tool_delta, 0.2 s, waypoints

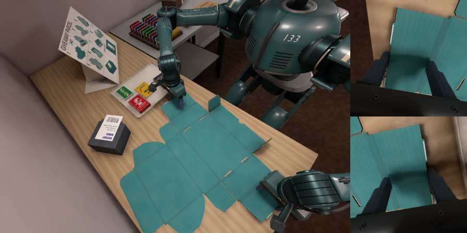R -62 591 469, 4 100 -6, -58 8 81, 60. L 223 591 71, -4 100 6, -58 -8 81, 61. Base. Camera 617, -10 83 55, 99 12 0

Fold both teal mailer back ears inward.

R499471463501500500499 L501529463499500501499 B499500500
